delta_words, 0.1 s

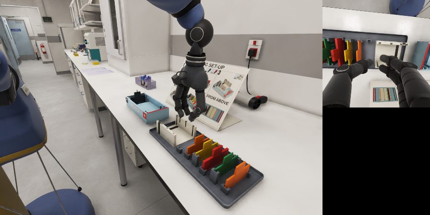R 96 259 504, -4 100 7, -53 -8 84, 17, tips 0 -20 176, 15 19 178, -15 19 178. Base. Camera 397, 0 42 91, 100 1 0

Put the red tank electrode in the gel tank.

R right 28 down 2 near 44 tipnear 1 close 1t500500500i500500500m500500500 B500500500
